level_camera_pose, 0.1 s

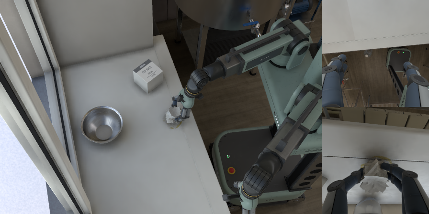R 77 1521 891, -35 92 -15, 40 0 -92, 36, tips 0 -30 146, 12 21 147, -12 26 147. L 277 1298 402, 0 100 0, -13 0 99, 126, tips 0 75 145, 12 -74 147, -12 -74 147. Camera 2535, 0 85 52, 100 0 0
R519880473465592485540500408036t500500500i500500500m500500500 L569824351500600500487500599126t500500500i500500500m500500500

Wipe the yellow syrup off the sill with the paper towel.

R514881476465593485540501408022t500504499i500496499m500495499
